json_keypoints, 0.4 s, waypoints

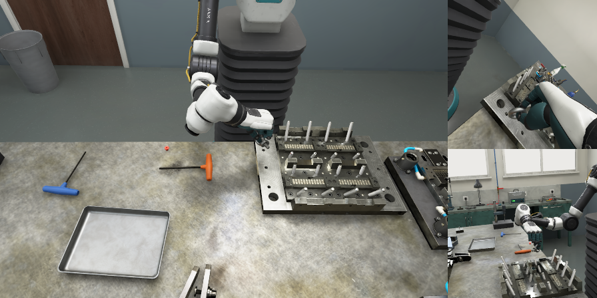R 454 -42 89, 2 26 -97, -25 94 25, 0, tips 15 41 124, 18 51 125, 7 45 62, -10 43 56, -22 42 51. Camera 1022 -208 686, -66 6 -75, 5 100 5
{"arm": {"points": [450.7, -73.2, 204.6, 456.1, -51.3, 86.3, 451.1, -32.6, 91.3], "thumb": [14.8, 40.8, 123.5], "index": [17.6, 50.8, 125.2], "middle": [6.5, 45.0, 62.5], "ring": [-10.0, 43.1, 56.2], "little": [-21.7, 41.6, 51.0]}}

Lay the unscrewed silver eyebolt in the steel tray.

{"arm": {"points": [477.8, -105.7, 213.4, 488.4, -90.5, 94.4, 486.5, -71.0, 98.4], "thumb": [15.9, 51.5, 119.7], "index": [18.8, 40.0, 120.8], "middle": [6.5, 45.0, 62.4], "ring": [-10.1, 43.4, 56.1], "little": [-21.1, 40.8, 51.7]}}
